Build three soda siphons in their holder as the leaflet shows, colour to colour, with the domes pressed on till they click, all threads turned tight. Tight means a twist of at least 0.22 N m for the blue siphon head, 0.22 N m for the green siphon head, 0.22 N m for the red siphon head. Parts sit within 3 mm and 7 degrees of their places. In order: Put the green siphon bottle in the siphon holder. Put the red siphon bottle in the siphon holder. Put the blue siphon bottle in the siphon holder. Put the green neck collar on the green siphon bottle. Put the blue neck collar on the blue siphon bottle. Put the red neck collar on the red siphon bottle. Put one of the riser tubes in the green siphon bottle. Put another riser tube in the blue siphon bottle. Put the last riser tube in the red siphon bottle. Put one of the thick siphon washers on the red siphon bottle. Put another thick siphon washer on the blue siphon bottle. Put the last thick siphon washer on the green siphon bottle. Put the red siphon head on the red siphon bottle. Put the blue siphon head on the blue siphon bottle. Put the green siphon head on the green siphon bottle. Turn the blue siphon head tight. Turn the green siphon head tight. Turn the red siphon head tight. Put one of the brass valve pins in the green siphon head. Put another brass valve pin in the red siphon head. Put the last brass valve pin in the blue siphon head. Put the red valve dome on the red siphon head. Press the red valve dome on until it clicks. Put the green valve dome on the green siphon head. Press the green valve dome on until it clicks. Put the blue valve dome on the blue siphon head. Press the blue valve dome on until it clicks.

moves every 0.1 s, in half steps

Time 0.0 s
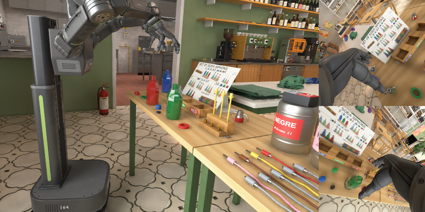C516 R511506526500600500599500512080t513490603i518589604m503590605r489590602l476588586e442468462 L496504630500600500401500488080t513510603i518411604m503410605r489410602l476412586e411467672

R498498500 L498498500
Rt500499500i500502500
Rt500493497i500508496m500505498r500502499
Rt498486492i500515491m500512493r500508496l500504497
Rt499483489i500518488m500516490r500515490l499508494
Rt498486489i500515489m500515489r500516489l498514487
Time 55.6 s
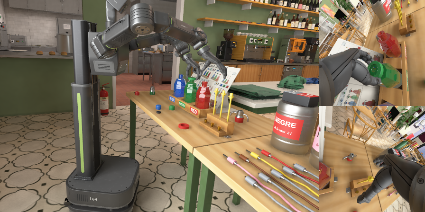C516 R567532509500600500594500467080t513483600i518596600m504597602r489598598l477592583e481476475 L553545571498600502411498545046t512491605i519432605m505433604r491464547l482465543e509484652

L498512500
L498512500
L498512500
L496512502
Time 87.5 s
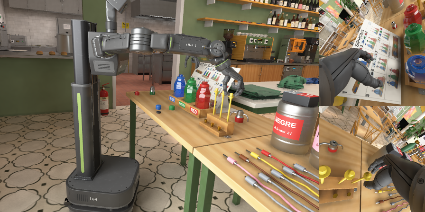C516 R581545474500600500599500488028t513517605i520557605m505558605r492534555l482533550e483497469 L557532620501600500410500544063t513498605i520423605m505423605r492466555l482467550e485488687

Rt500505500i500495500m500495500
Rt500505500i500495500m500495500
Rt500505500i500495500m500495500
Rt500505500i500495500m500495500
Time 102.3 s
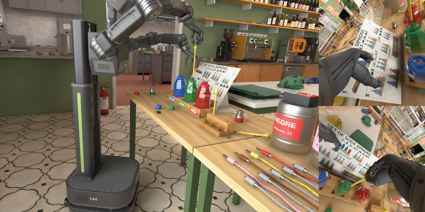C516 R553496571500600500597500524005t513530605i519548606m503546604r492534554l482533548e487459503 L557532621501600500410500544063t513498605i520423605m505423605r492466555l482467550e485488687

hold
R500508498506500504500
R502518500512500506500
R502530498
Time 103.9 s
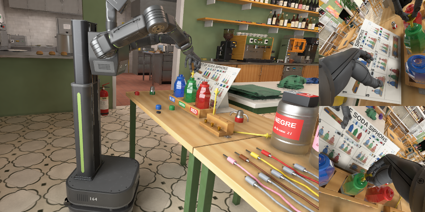C516 R553535571497600505597502524005t513530605i519548606m503546604r492534554l482533548e494473498 L557532621501600500410500544063t513498605i520423605m505423605r492466555l482467550e485488687

R498508498
hold
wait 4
R496500500
R496502500
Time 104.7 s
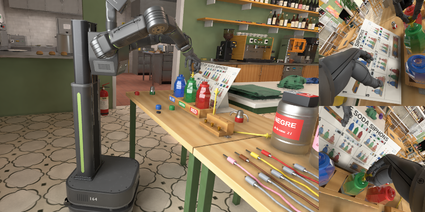C516 R553536571497600505597502524005t513530605i519548606m503546604r492534554l482533548e495474498 L557532621501600500410500544063t513498605i520423605m505423605r492466555l482467550e485488687

R494504500
R496508500
R496510500
R496510498
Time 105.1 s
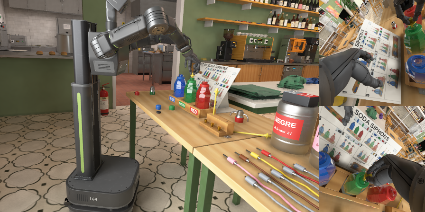C516 R552537571497600505597502524005t513530605i519548606m503546604r492534554l482533548e495474499 L557532621501600500410500544063t513498605i520423605m505423605r492466555l482467550e485488687

R498510498
R498510498
R498510498
R498508498
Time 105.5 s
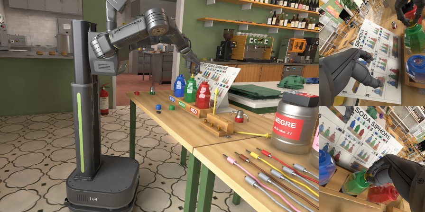C516 R553540571497600505597502524005t513530605i519548606m503546604r492534554l482533548e495475499 L557532621501600500410500544063t513498605i520423605m505423605r492466555l482467550e485488687

R498506498
hold
hold
hold
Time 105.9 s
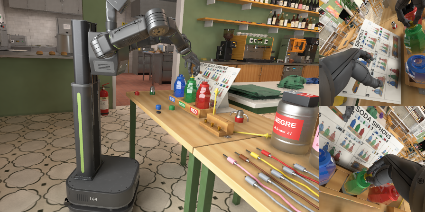C516 R553540571497600505597502524005t513529605i519548606m503546604r492534554l482533548e496476499 L557532621501600500410501544063t513498605i520423605m505423605r492466555l482467550e485488687

Rt500501500m500499500
Rt500501500i500501500m500499500
R496498500t500499500m500501500
R496496500t500499500i500502500m500502500
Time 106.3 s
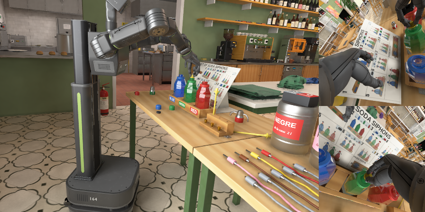C516 R552540571497600505597502524007t513528605i519548606m503547605r492534554l482533548e496476499 L557532621501600500410500544063t513498605i520423605m505423605r492466555l482467550e485488687

R498486498t500498500i500503500m500503500
R498474498t500497500i500503500m500503500
R498454498t500493499i500510499m500508500r500500501l500500501
R496442498i500508499m501507500e488474502
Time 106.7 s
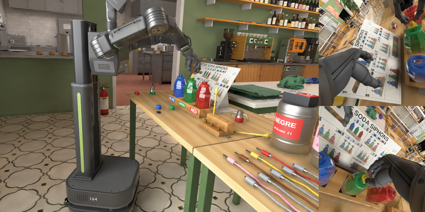C516 R553535571497600505597502524018t513524604i519555606m503553605r492534554l482533549e495474498 L557532621501600500410500544063t513498605i520423605m505423605r492466555l482467550e485488687

R496446498t500496500i500505500m502506501r500500501
R498456498t500499500i500501500r500500501
R498474498
hold
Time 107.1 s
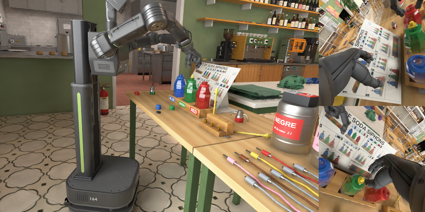C516 R552528571497600505597502524023t513521604i519557605m505557606r492534555l482533549e493471498 L557532621501600500410501544063t513498605i520423605m505423605r492466555l482467550e485488687

Rl501500501
hold
hold
hold
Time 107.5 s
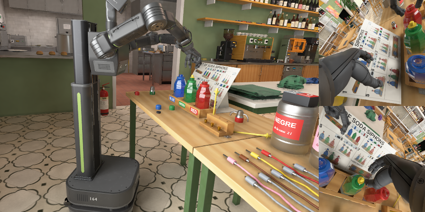C516 R552528571497600505597502524023t513521604i519557605m505557606r492534555l483533550e493470498 L557532621501600500410500544063t513498605i520423605m505423605r492466555l482467550e485488687

R502500482t500494500i500505500m500506500 L498488510
R507500462500500498500i500506500m500507500 L499478526
R514500434 L503462546
R518500410498500498500e479514445 L502450562
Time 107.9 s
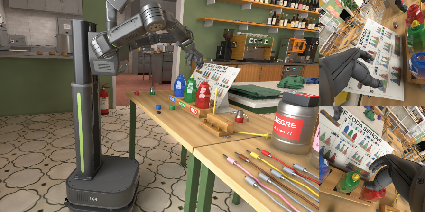C516 R554528564498600505597501524035t513516604i519563605m505563606r492534555l483533550e492472494 L557528626501600500410501544063t513498605i520423605m505423605r492466555l482467550e483488689

R523502393t500499500e474516437 L504442572500500502500
R525502383e470520435 L504442574
R527502379496500498500e470524437 L502452560
R527502379e472528441 L501464542
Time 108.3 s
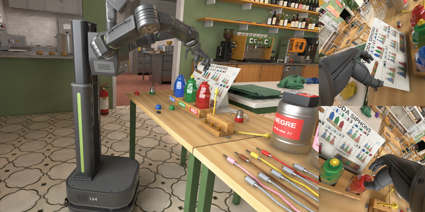C516 R559529543498600504597501524035t513515604i519563605m505564606r492534555l483533550e486475482 L558519639500600500410500544063t513498605i520423605m505423605r492466555l482467550e478488692

R527502379e471526447 L499480522
R527504379
R527504379496502498500
R527502381
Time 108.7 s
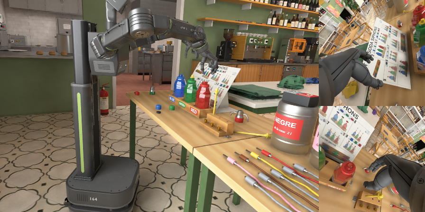C516 R565530522499600502597500523036t513515604i519563605m505564606r492534555l483533550e481480473 L558517640500600500410500544063t513498605i520423605m505423605r492466555l482467550e477488693

R525502381496500498500
R525504383496500498500e485524476
R523512397e490520484
R518524416
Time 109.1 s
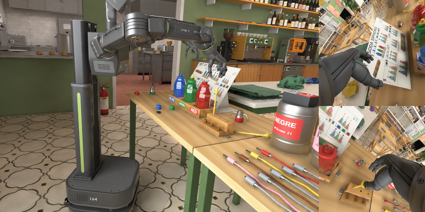C516 R570531502500600501597500523036t513515604i519563605m505564606r492534555l483533550e478484468 L558517640500600500410500544063t513498605i520423605m505423605r492466555l482467550e477488693

R511532448
R505532474
R498522490
hold
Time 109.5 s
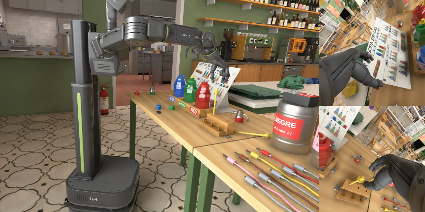C516 R571536497500600501597500523036t513515604i519563605m505564606r492534555l483533550e477488466 L558517640500600500410500544063t513498605i520423605m505423605r492466555l482467550e477488693

hold
R498500502 L498498500
hold
hold
hold
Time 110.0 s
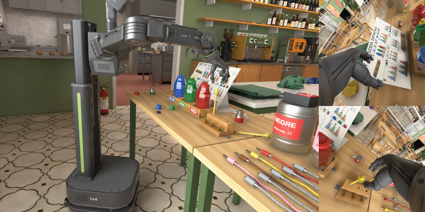C516 R571536497500600500597500523036t513515604i519563605m505564606r492534555l483533550e477488466 L558517640500600500410500544063t513498605i520423605m505423605r492466555l482467550e477488693

hold
hold
hold
R498498502
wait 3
R498508500498500500500t500502500i500497500m500497500
R498518500t500505500i500495500m500494500
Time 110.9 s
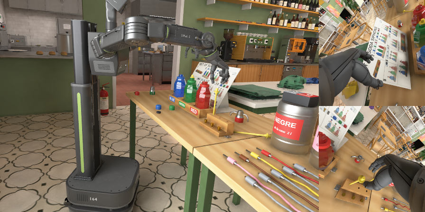C516 R571537497500600500597500523033t513516604i519562605m505562606r492534555l483533550e478488466 L558517640500600500410500544063t513498605i520423605m505423605r492466555l482467550e477488693

R498532502i500495500
R498538502t500504500i500495500m500494500
R498536500t500503500i500495500m500494500
R498528500t500503500i500494500m500494500
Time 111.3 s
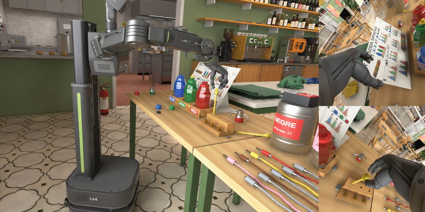C516 R571544497500600499597500523021t513521604i519555606m505555606r492534555l483533550e478490466 L558517640500600500410500544063t513498605i520423605m505423605r492466555l482467550e477488693

R498516500t500504500i500494500m500494500
Rt500504500i500494500m500494500
Rt500504500i500494499m500494499
Rt500504500i500494499m500494499
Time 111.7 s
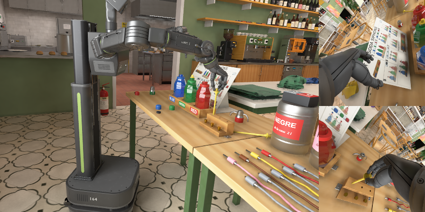C516 R571545497500600500597500523009t513526604i520548605m505547605r492534555l483533550e478491466 L558517640500600500410500544063t513498605i520423605m505423605r492466555l482467550e477488693

Rt500504500i500495500m500494500
Ri500496500
Ri500500499m500500499
Rt500508498i499499499m500498498r500500499l500500499
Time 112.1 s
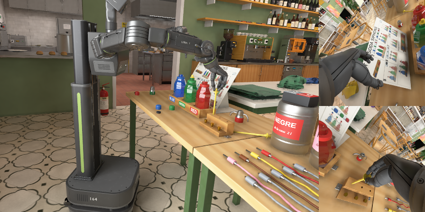C516 R571545497500600500597500523006t513526605i520546605m505545606r492534555l483533550e478491466 L558517640500600500410500544063t513498605i520423605m505423605r492466555l482467550e477488693

Rt501513496i499497498m500496497r500500497l500500498
Rt499505500i498495498m499499499
hold
Rt498503501
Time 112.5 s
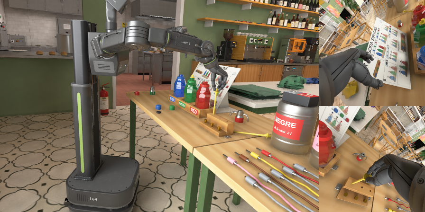C516 R571545497500600500597500523006t512527606i519546605m504546605r492534553l482533548e478491466 L558517640500600500410500544063t513498605i520423605m505423605r492466555l482467550e477488693

Rt500507499m499498498
Rt501510497i499495498m499497498
Rt501508498m500496498
hold
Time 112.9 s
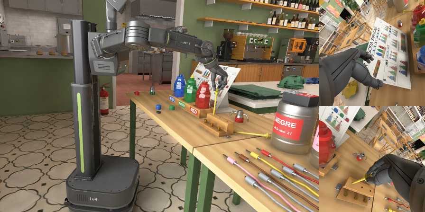C516 R571545497500600500597500523005t511528606i518545605m503545605r492534553l482533548e478491466 L558517640500600500410500544063t513498605i520423605m505423605r492466555l482467550e477488693

hold
hold
hold
R496480500
R496458500e498480504
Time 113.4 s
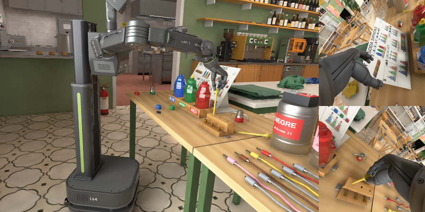C516 R571544497500600500597500523005t511528606i518545605m503545605r492534553l482533548e478491466 L558517640500600500410500544063t513498605i520423605m505423605r492466555l482467550e477488693

R498426500
R496404504500498500500
R483396522
R467402543500494500500
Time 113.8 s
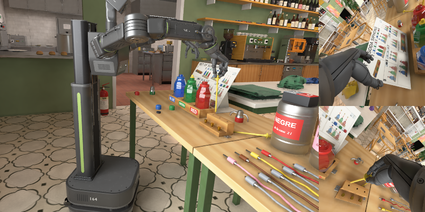C516 R570528499500600500597500524005t511528606i518545605m503545604r492534553l482533548e477485467 L558517640500600500410500544063t513498605i520423605m505423605r492466555l482467550e477488693

R448424569500492500500e482458502
R436444586500490500500e482462502
R429460596500490500500e484464504
R429464600500490502500e490468508
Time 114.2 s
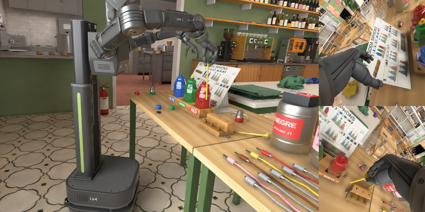C516 R559517514501600499595500530005t511528606i518545605m503545604r492534553l482533548e473478467 L558517640500600500410500544063t513498605i520423605m505423605r492466555l482467550e477488693

R429464604500488502500e496468514
R431464604502488502500e501466520
R437464606502488502500
R443464610502488502500
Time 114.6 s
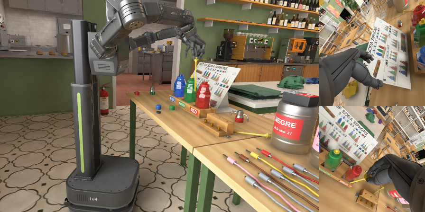C516 R548511533500600499593500536005t511528606i518545605m503545604r492534553l482533548e473472470 L558517640500600500410500544063t513498605i520423605m505423605r492466555l482467550e477488693

R449462613500488500500
R457462615500488500500e524458557
R465462617500490500500e528456567
R471464619502490502500e532460577
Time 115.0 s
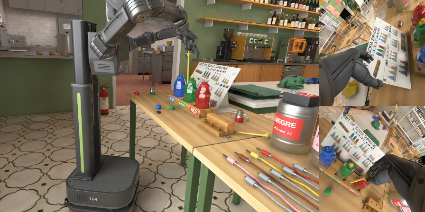C516 R540504554500600499591501542005t511528606i518545605m503545604r492534553l482533548e477465479 L558517640500600500410500544063t513498605i520423605m505423605r492466555l482467550e477488693

R479462619502488502500e534466583
R487464620502488500500e536470589
R493462620502488500500e535476595
R497464620502490500500e533480599
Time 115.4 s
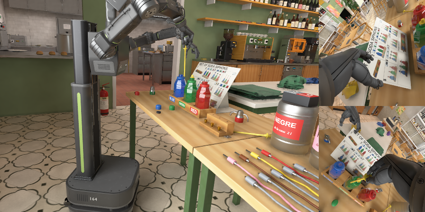C516 R539498576499600499587501549005t511528606i518545605m503545604r492534553l482533548e483458495 L558517641500600500410500544063t513498605i520423605m505423605r492466555l482467550e477488693

R497464620502490500500e529486605
R497466618502490498500e525492605
R497478604500490498500e519498595
R498494586500492498500e518504579
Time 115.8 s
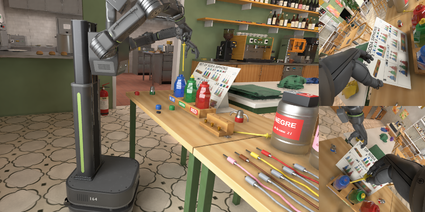C516 R539493597499600499584502554005t511528606i518545605m503545604r492534553l482533548e487456514 L558517641500600500410500544063t513498605i520423605m505423605r492466555l482467550e477488693

R499514554502494500500e513508548
R497524526e511510522
R498522506
hold
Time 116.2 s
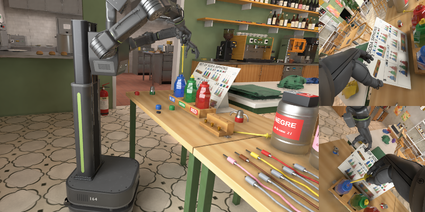C516 R539497602499600499583501556005t511528606i518545605m503545604r492534553l482533548e489457520 L558517640500600500410500544063t513498605i520423605m505423605r492466555l482467550e477488693

hold
hold
hold
hold
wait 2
